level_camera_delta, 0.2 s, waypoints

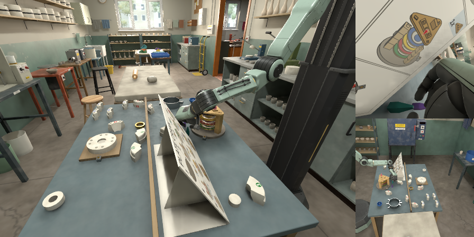R 52 450 730, 24 87 44, -87 0 49, 13, tips 22 34 129, 23 78 131, 8 52 90, -13 48 79. Base. Camera 501, 0 48 88, 100 1 0

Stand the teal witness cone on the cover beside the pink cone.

R499526499499501500499t500500500i500498499m500501499r500500500 B501500500
